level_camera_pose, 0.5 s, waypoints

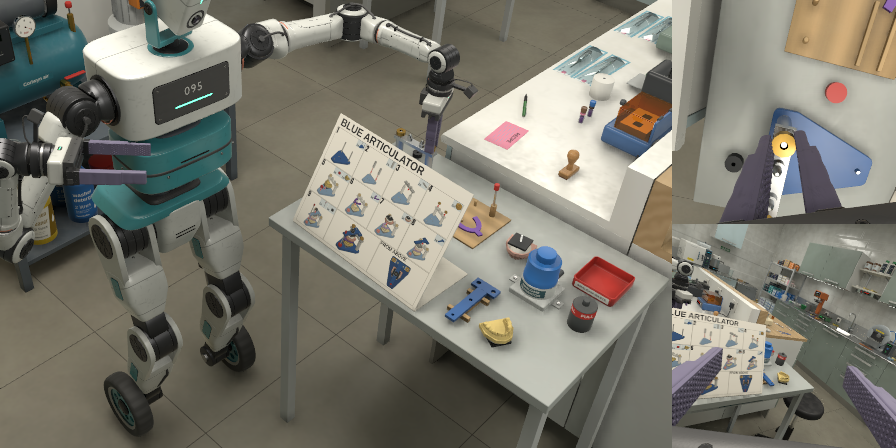R -325 971 1321, 99 7 11, 12 -23 -97, 128. L 318 1266 1856, 0 100 0, -38 0 -93, 23. Base. Camera 2218, 3 64 77, 100 -5 0
R419743580599507511512477403128 L579817714500600500462500407023 B500500500

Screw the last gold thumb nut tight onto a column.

L579817714500600500462500407038 B499500500
